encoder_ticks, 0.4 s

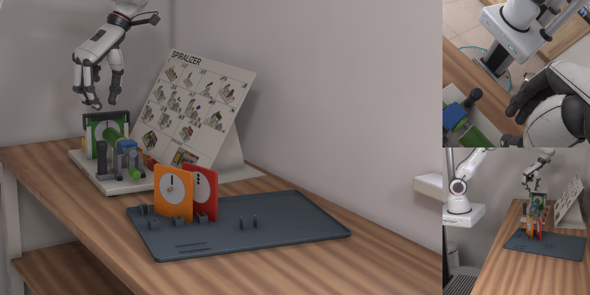R joints -27 33 71 -42 135 143, 521 251 1028, 9 4 -100, -97 -23 -9, 26, tips 21 41 177, 34 89 178, 9 88 178, -14 57 93, -31 56 84. Torso joints 497. Base. Camera 9 -1522 1450, 42 86 -29, 90 -43 2
1737,2421,2858,1568,3588,3674,26,21,41,177,34,89,178,9,88,178,-14,57,93,-31,56,84,497,0,0,2048

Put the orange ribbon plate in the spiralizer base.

1820,2369,2949,1505,3553,3563,22,22,44,176,34,87,178,9,87,178,-14,57,94,-30,56,84,497,0,0,2048
